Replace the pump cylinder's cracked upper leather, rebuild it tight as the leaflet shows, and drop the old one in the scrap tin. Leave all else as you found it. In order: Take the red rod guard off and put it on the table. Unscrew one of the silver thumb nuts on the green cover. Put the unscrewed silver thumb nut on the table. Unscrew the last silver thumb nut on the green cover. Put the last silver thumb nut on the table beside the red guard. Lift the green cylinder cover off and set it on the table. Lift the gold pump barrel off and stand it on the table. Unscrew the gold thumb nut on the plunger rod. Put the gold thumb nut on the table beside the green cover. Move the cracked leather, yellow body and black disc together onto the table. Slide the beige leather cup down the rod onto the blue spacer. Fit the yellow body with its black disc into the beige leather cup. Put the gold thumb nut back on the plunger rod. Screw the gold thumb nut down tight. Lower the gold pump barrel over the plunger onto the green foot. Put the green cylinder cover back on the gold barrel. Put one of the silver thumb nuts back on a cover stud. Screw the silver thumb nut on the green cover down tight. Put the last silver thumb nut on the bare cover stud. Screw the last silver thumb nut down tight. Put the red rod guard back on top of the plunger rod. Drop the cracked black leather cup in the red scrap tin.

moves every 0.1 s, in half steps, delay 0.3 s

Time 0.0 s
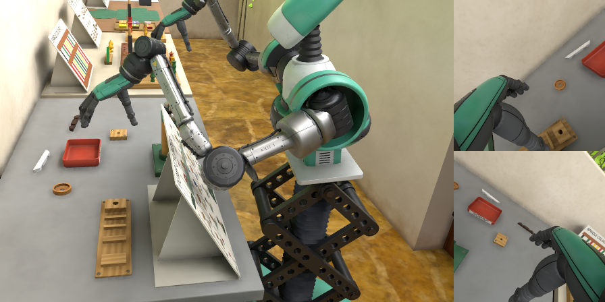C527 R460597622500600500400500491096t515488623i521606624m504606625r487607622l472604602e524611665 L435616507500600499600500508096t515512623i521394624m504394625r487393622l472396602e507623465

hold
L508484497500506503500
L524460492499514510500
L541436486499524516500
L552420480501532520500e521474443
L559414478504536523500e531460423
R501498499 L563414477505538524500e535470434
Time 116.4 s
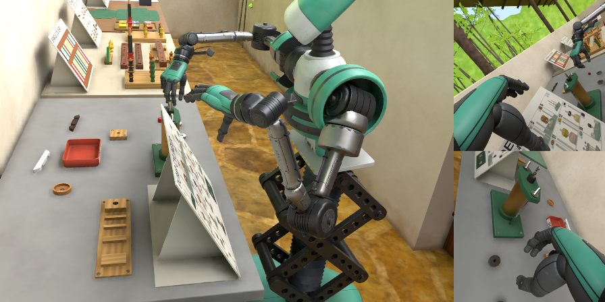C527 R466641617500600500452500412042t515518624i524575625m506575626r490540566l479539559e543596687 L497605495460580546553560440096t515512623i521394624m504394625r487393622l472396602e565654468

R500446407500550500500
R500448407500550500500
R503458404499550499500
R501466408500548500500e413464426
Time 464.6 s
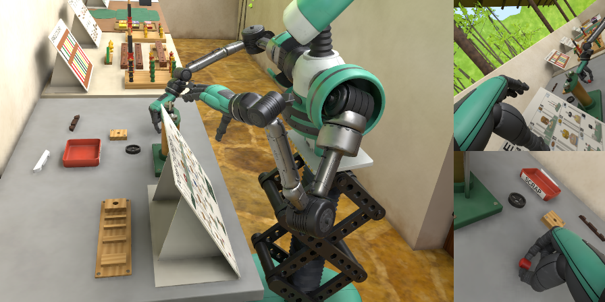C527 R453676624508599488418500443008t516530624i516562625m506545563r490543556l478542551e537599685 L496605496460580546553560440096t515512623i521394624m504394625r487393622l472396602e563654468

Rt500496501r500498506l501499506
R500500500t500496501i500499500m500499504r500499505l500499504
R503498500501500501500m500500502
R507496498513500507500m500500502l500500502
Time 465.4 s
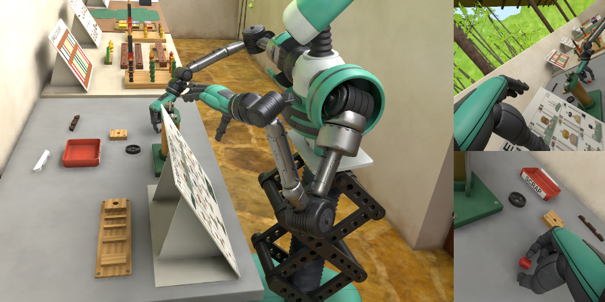C527 R454676624505600495418501443018t515522625i515568625m506543573r490540565l478539559e538599685 L496605496460580546553560440096t515512623i521394624m504394625r487393622l472396602e563654468

R503500494529500519500
R503500494529500519500t500501500
R503500494530500520500
R504502496530500520500
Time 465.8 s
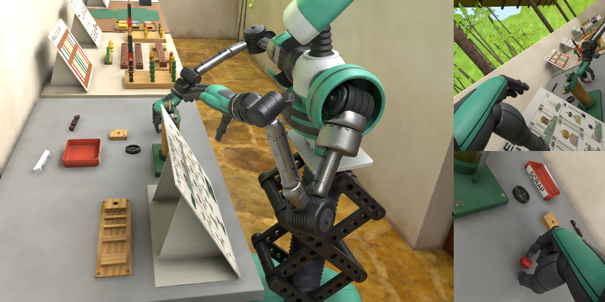C527 R454676624490598516418500443015t515526624i515568625m506543574r490540566l478539560e537600685 L496605496460580546553560440096t515512623i521394624m504394625r487393622l472396602e563654468

R504502496529500522500
R503502497528500520500
R501504496529500519500
R504506496529500519500
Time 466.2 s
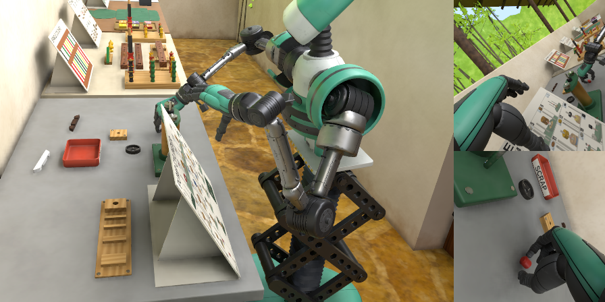C527 R454676623475590536418500443014t515526624i515568625m506543574r490540566l479539560e534601683 L496605496460580546553560440096t515512623i521394624m504394625r487393622l472396602e563654468

R504504496530500520500e464506480
R503504497530500520500
R501502496527500518500
R503502497517500511500
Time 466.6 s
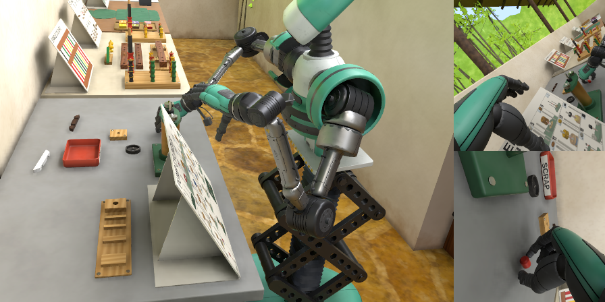C527 R455676623463576553418500443014t515526624i515568625m506543574r490540566l479539560e527602680 L496605496460580546553560440096t515512623i521394624m504394625r487393622l472396602e563654468

hold
hold
R500500500
hold
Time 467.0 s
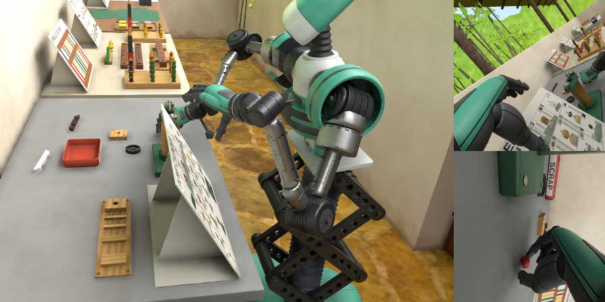C527 R455676623455562564418500443014t515526624i515568625m506543574r490540566l479539560e522604677 L496605496460580546553560440096t515512623i521394624m504394625r487393622l472396602e563654468

hold
R499500499t500504500i500495500
R497502497
Rt500504500i500495500
Rt500504500i501495500
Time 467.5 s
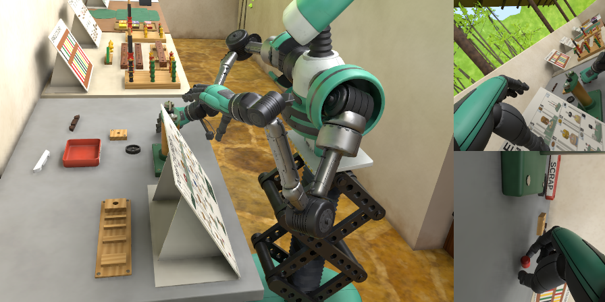C527 R454676623455562565418500443013t515527624i515567625m506543574r490540566l479539560e522604676 L496605496460580546553560440096t515512623i521394624m504394625r487393622l472396602e563654468

Ri501495500
Rt500504500i501495500
Rt500502499i500497499
Rt501507498i501493497m500500498r500500498l500500498
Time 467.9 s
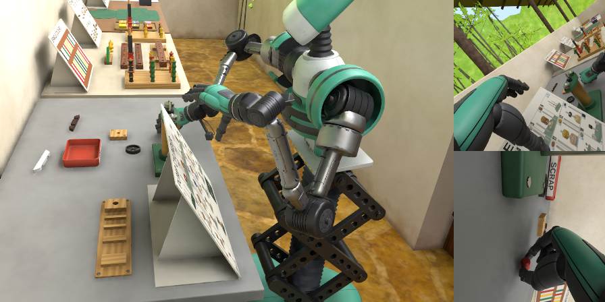C527 R454676622455562565418500443006t515532624i516561626m506543574r490540566l479539560e522604676 L496605496460580546553560440096t515512623i521394624m504394625r487393622l472396602e563654468

Rt501510497i501490496m500500497r500500497l501500497
Ri501491497m500500497r500500497
Rm500500497r500500497l501501497
Rm500500497r500500497
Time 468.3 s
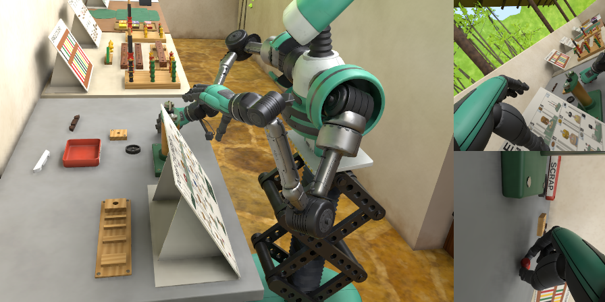C527 R454676622455562565418500443004t515532624i516559625m506543572r490540564l479539558e522604676 L496605496460580546553560440096t515512623i521394624m504394625r487393622l472396602e563654468

Rm500500497r500500497l500500498
R500496500t501511497i502489497m500500497r500500497l500500498
R500482500499500499500t501513496i502487496m500500497l500500498
R500466500496500496500t501514496m500500497r500501498l500501498
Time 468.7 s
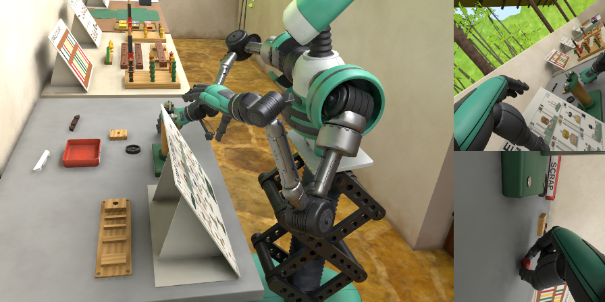C527 R454676622455562565418500443004t515532624i516559625m507544569r490540560l479540555e522604676 L496605496460580546553560440096t515512623i521394624m504394625r487393622l472396602e563654468

R500452500487500491500i502487495m500500497r500501498l500501498
R500444500477500484500m500500497
R499440499471500481500
R500440497470500480500t501514495m500501499r499501499l500501499
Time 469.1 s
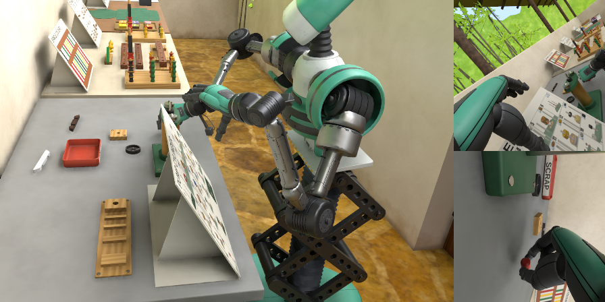C527 R454670622458566562418500443004t515533624i516559625m507544565r490541558l479541552e525602679 L496605496460580546553560440096t515512623i521394624m504394625r487393622l472396602e563654468

R500440497470500480500
R500440497470500480500
R500442494468500478500m500501499r500502499
R501442490468500478500
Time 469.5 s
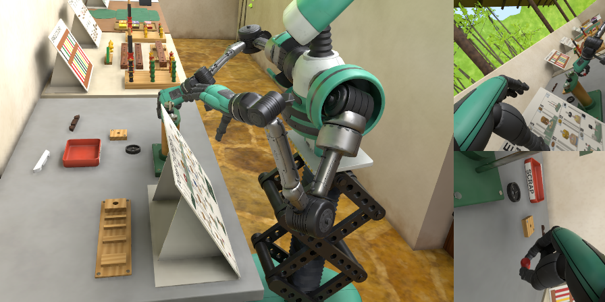C527 R454658621469584545418500443004t515533624i516559625m507544563r490541556l478542551e534598684 L496605496460580546553560440096t515512623i521394624m504394625r487393622l472396602e563654468

R502444486470500480500
R502446480470500480500
R505448474468498478500
R505448469468498478500
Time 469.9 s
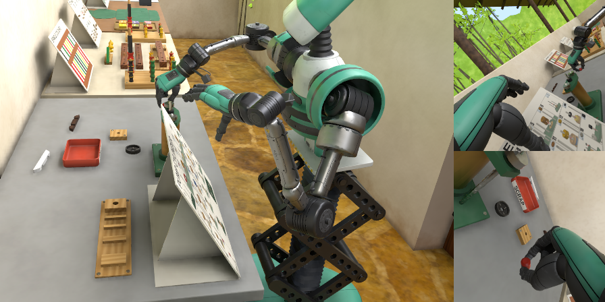C527 R455646619483595525418500443004t515533624i516559625m507545562r490543556l478542551e539596686 L496605496460580546553560440096t515512623i521394624m504394625r487393622l472396602e563654468

R506450464470500480500
R507452460470500480500
R507452457470500480500e481484494
R508452456470500480500e480484492
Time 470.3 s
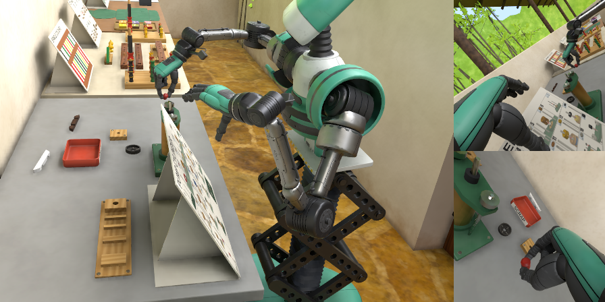C527 R457635611498600502418500443004t515533624i516559625m507545562r490543555l478542551e537595685 L496605496460580546553560440096t515512623i521394624m504394625r487393622l472396602e563654468

R508454456470500480500e481488491
R508458456468500478500e481492491
R506454456468500478500
R508454456470500480500
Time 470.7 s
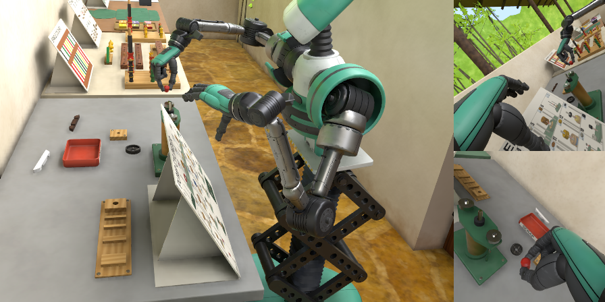C527 R459625601513597480418499443004t515533624i516559625m507545562r490543555l478542551e533592683 L496605496460580546553560440096t515512623i521394624m504394625r487393622l472396602e564654469

R510458452470498480500
R510464446471498481500
R512482437478500485500
R513500430487500491500
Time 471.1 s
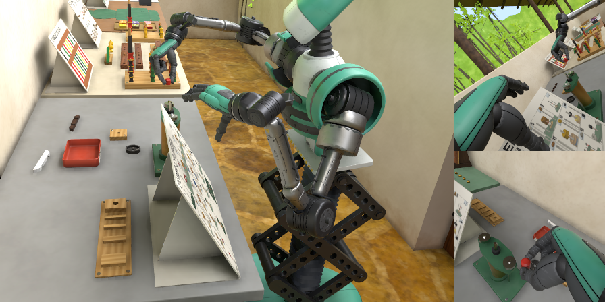C527 R461615590528586458418499443004t515533624i516559625m507545562r490543555l478542551e529590681 L496605496460580546553560440096t515512623i521394624m504394625r487393622l472396602e564654469

R513514433493500496500e474490484
R511522442
R507528463
R504528484
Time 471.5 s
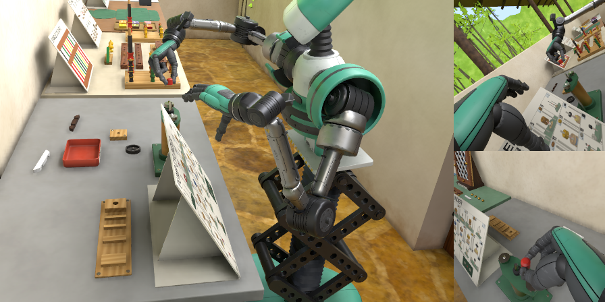C527 R464614575535579449418499443004t515533624i516559625m507545562r490543555l478542551e523589677 L496605496460580546553560440096t515512623i521394624m504394625r487393622l472396602e564654468

R500518497500502500500
hold
hold
Rt502514496
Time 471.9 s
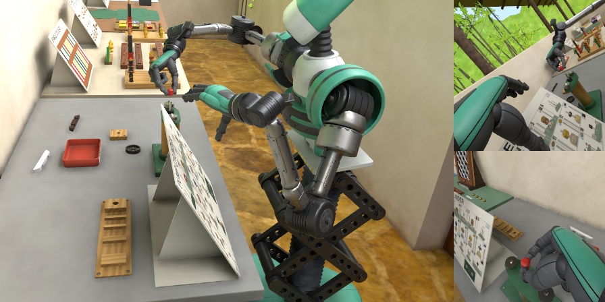C527 R465619570535579449418499443004t515533624i516559625m507545562r490543555l478542551e521590676 L496605496460580546553560440096t515512623i521394624m504394625r487393622l472396602e563654468

hold
R503504500499500504500
R506510500499500507500
R504518498500500506500
R501520499
